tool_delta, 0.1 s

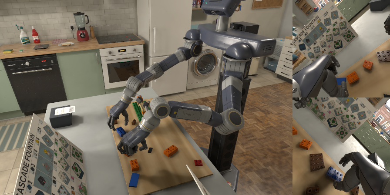R -160 639 876, 2 100 1, -86 2 -51, 55, tips 15 12 124, 24 82 125, 6 82 125, -10 40 66, -21 39 60. L -72 602 633, 0 100 0, 96 0 28, 31, tips 15 -15 108, 16 -79 109, 6 -43 74, -10 -40 66, -21 -39 60. Base. Camera 699, -1 47 88, 100 3 0

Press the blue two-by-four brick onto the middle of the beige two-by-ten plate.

R499500506499500500499t500500500i500500500m500500500r500500499l500500500 L501500500500500500499t500500500i500500500m500500499r500500500l500500500 B500500500
